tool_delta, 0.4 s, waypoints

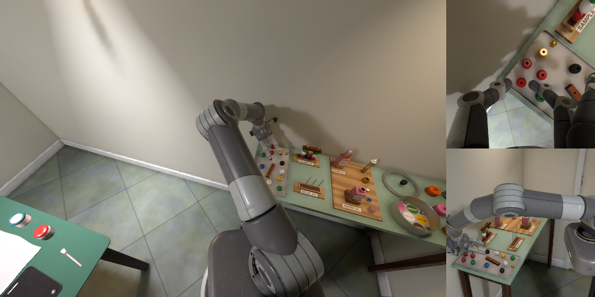R 260 820 719, 39 91 13, 31 0 -95, 32, tips 0 -29 175, 30 124 157, 0 26 178, -30 124 157. Base. Camera 894, 0 78 63, 100 0 0

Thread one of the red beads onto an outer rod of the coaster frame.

R498501504500500500502t500499500i500500500m500501500r500500500 B500500500
